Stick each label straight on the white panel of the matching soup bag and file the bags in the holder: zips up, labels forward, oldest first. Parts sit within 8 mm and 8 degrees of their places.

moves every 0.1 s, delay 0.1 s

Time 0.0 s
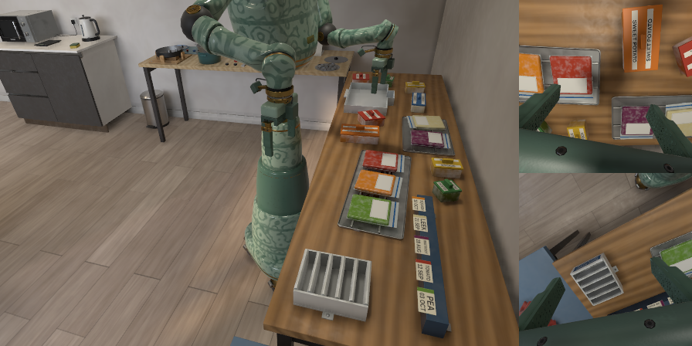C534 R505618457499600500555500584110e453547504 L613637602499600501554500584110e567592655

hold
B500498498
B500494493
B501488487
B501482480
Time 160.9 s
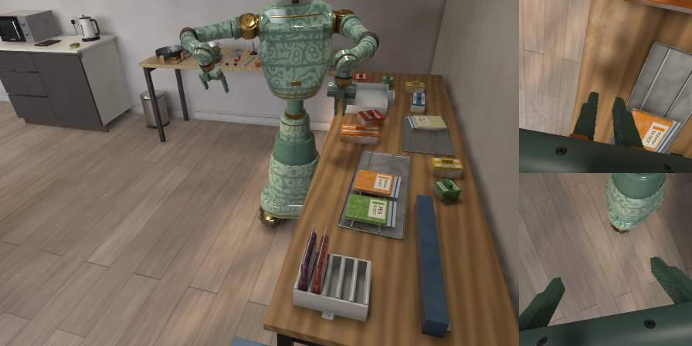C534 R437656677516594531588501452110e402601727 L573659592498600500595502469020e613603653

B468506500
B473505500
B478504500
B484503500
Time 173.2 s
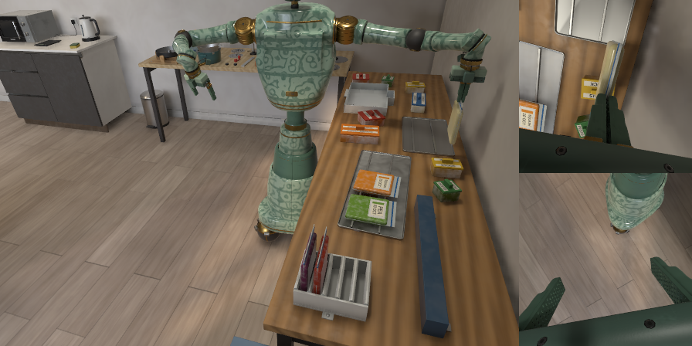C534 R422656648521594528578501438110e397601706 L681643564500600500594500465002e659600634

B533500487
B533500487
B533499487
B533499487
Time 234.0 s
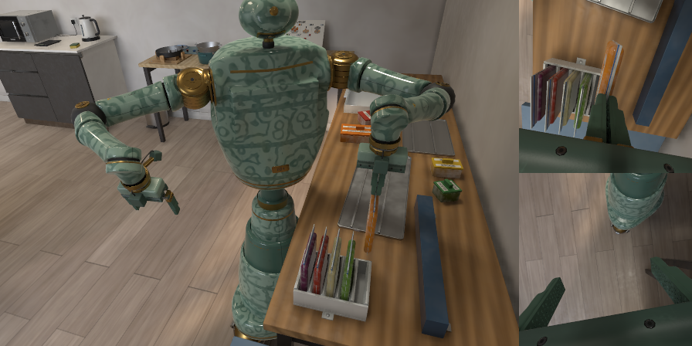C534 R417656441507594534597501477110e370601481 L563643427500600501595501469002e612601478

L482499461
L483499466
L485499472
L489499480499500500500
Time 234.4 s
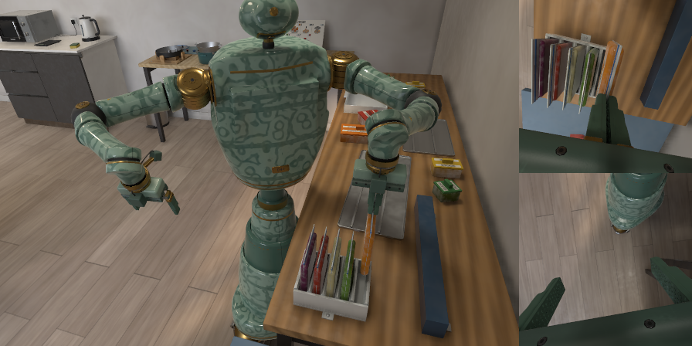C534 R417656441507594534597501477110e370601481 L557644411500600501595500469002e599601469

L493499487
L496499494
hold
hold
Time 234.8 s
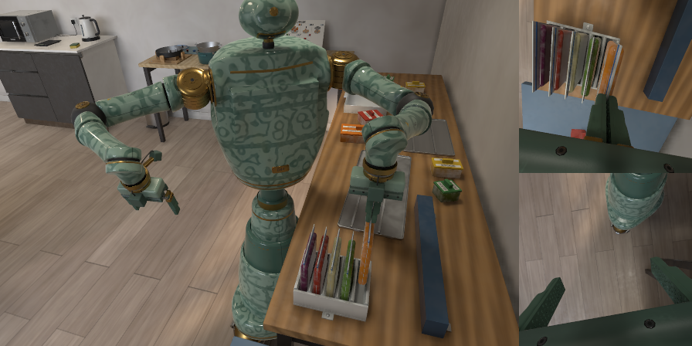C534 R417656441507594534597501477110e370601481 L556644407500600500595500469002e595601467

hold
L500498501
hold
L500502499502500499500
L500508496505499498500
L499515495506499498500
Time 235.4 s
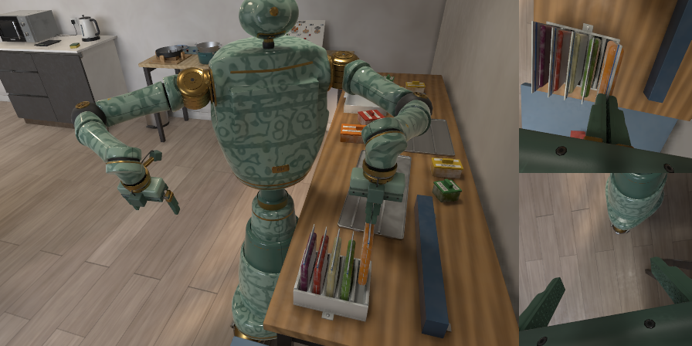C534 R417656441507594534597501477110e370601481 L556646407501600504595500470002e592601465

L499519495505500498500
L500519497503500498500
L500516499
L500512500
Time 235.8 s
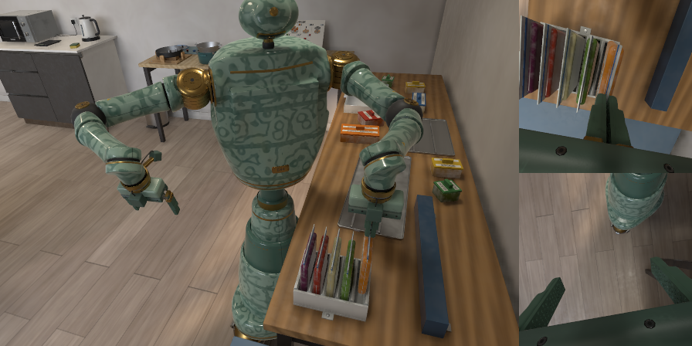C534 R417656441507594534597501477110e370601481 L555655405503600509595500470002e587605464

L500509501
L500506501
L501504500
hold
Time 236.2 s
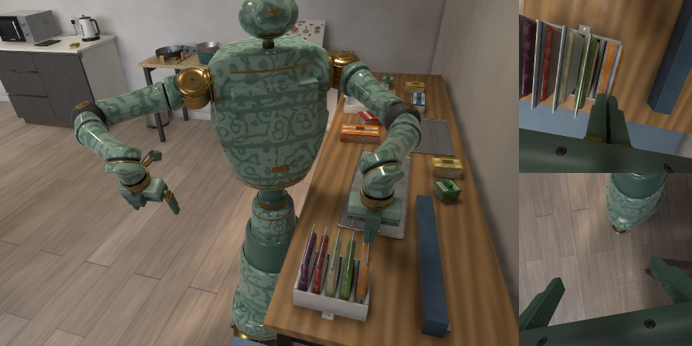C534 R417656441507594534597501477110e370601481 L556658405503600509595500470002e587607464

hold
L500498501
hold
hold
L499499498
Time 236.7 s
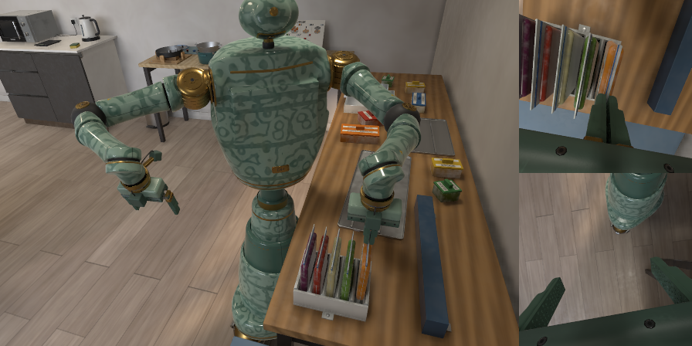C534 R417656441507594534597501477110e370601481 L555658405503600509595500470002e587607464

L498500496
L498502495
L498504496499501500500
L500507501497501501500
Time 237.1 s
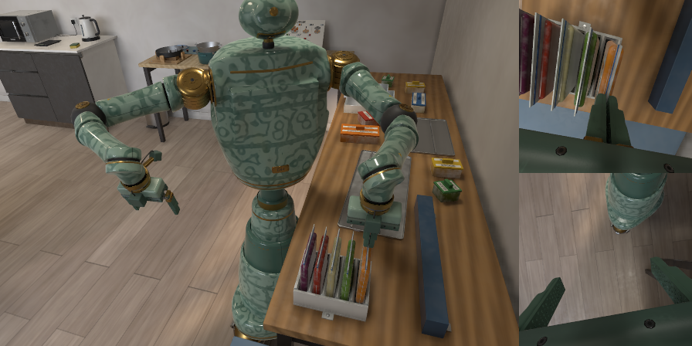C534 R417656441507594534597501477110e370601481 L555660403503600509595500470002e584608463

L502509507495500502500
L504513509495500502500
L504518509497500501500e513519510
L503518507498500501500e508517508
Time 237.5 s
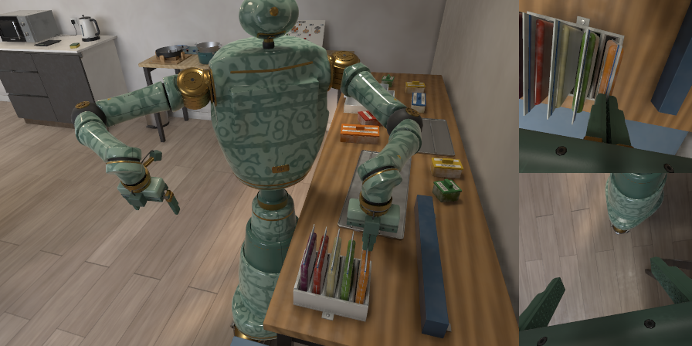C534 R417656441507594534597501477110e370601481 L556667406501600502595500469002e591615468

L502515505
L501510503
L500505501
L500501500
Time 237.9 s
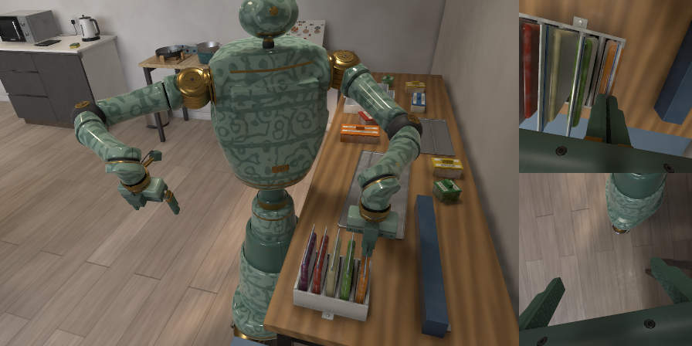C534 R417656441507594534597501477110e370601481 L556672407500600501595500469002e592618469

hold
hold
L500499500
hold
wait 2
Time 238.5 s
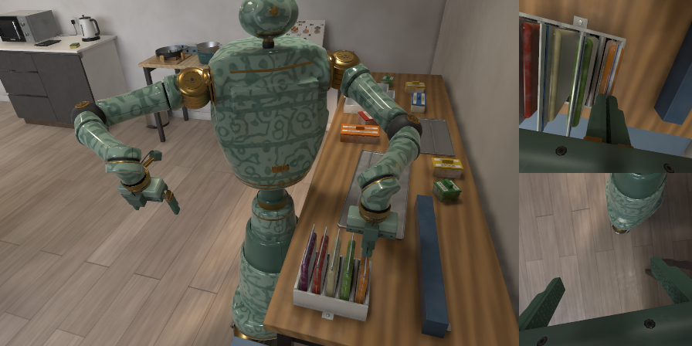C534 R417656441507594534597501477110e370601481 L556672407500600501595500469002e592618469

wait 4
L500498500500500500518
L500500500
L500500501
L500495501
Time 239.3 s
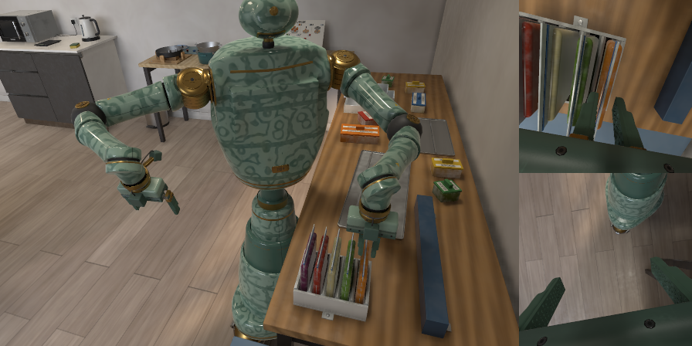C534 R417656441507594534597501477110e370601481 L556672407500600501595500469020e592618469

L501488501
L500477502
L498466502
L491461504
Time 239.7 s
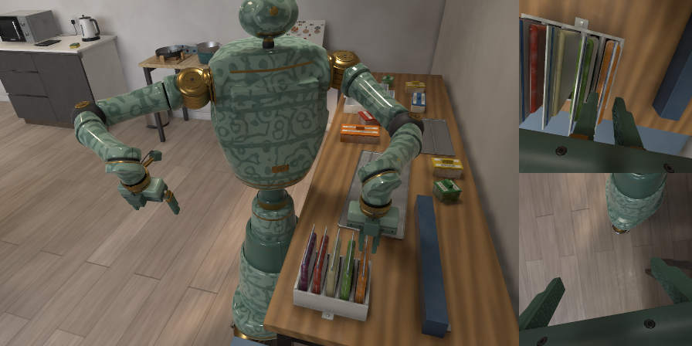C534 R417656441507594534597501477110e370601481 L556664407500600501595500469020e594613468

L484462507500500500540
L480465509500500500540
L479468509500500500536
L483476507
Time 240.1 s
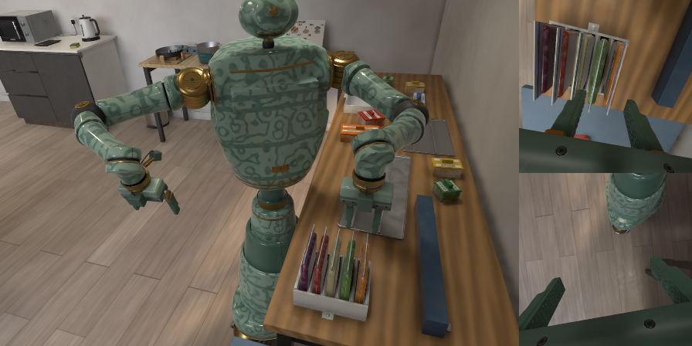C534 R417656441507594534597501477110e370601481 L549648409500600500595500469070e592603466

L489484505
L494492503
L498497501
hold
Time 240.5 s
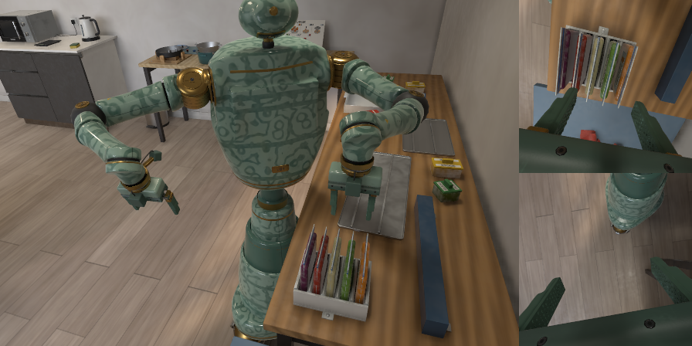C534 R417656441507594534597501477110e370601481 L544642411500600500595500469070e591599465

hold
hold
hold
hold
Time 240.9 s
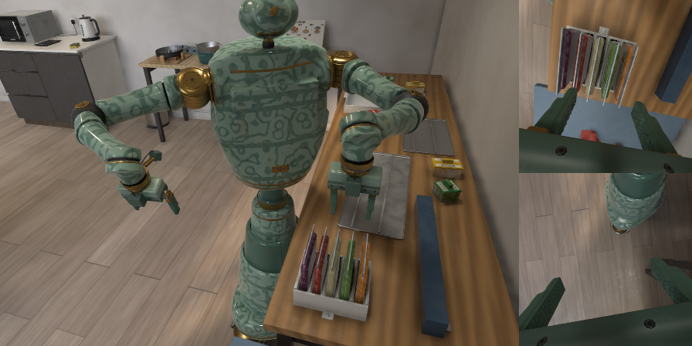C534 R417656441507594534597501477110e370601481 L544642411500600500595500469070e591599465

hold
hold
hold
hold
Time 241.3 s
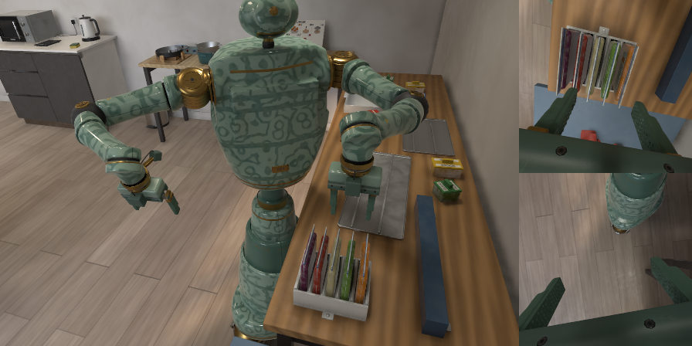C534 R417656441507594534597501477110e370601481 L544642411500600500595500469070e591599465

done
